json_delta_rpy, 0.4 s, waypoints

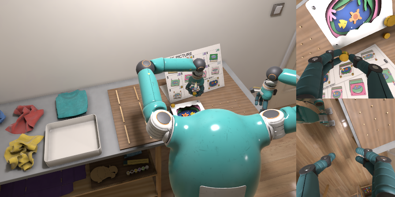R 295 -316 187, -1 1 -100, 99 -13 -1, 49, tips 0 -34 145, 12 32 146, -12 32 146. L 461 16 146, 11 0 -99, 25 97 3, 16, tips 0 15 145, 12 -17 147, -12 -18 147. Base. Camera -611 252 1174, 71 3 -71, 1 -100 -4

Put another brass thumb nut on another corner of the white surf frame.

{"right": {"position": {"x": 0.0, "y": 0.1, "z": 0.3}, "thumb": {"thumb_x": 0.0, "thumb_y": -0.9, "thumb_z": 0.0}, "index": {"index_x": 0.0, "index_y": -0.5, "index_z": 0.1}, "middle": {"middle_x": 0.0, "middle_y": -0.2, "middle_z": 0.1}}, "left": {"position": {"x": -7.1, "y": -23.7, "z": -11.5}, "rotation": {"roll": -0.2, "pitch": -0.6, "yaw": 5.9}, "grip": 0.01, "thumb": {"thumb_x": 0.0, "thumb_y": -12.6, "thumb_z": -5.1}, "index": {"index_x": 0.0, "index_y": 10.1, "index_z": -3.3}, "middle": {"middle_x": 0.0, "middle_y": 9.3, "middle_z": -2.7}}, "base": {"forward": 0.1, "left": 0.3, "turn_left": 0.0}}
